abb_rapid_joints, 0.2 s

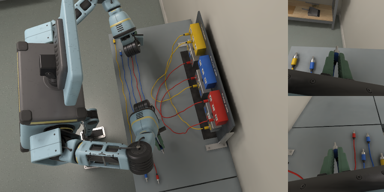R joints 129 23 -129 114 73 -106 -18, 459 -275 105, 24 -78 -58, -96 -29 -1, 11. L joints 124 42 -128 118 62 -109 -25, 443 379 88, 15 80 -58, 98 -19 -2, 11. Torso joints 445. Base. Camera 375 -564 1553, 3 36 -93, 98 -18 -3
T_ROB_R: MoveAbsJ [128.6,23.2,-129.0,114.3,73.4,-106.2,-17.7], vmax, fine, tool0;
T_ROB_R: g_MoveTo 10.7;
T_ROB_L: MoveAbsJ [124.4,42.0,-128.4,117.7,61.8,-109.1,-24.7], vmax, fine, tool0;
T_ROB_L: g_MoveTo 11.3;
Set_torso [445.3];
Set_base [0.0,0.0,0.0];

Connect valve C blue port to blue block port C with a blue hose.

T_ROB_R: MoveAbsJ [134.6,24.1,-128.1,118.6,71.1,-104.8,-25.2], vmax, fine, tool0;
T_ROB_R: g_MoveTo 0.2;
T_ROB_L: MoveAbsJ [129.1,42.3,-127.2,121.3,61.2,-109.6,-30.3], vmax, fine, tool0;
T_ROB_L: g_MoveTo 0.2;
Set_base [-0.2,0.0,0.0];
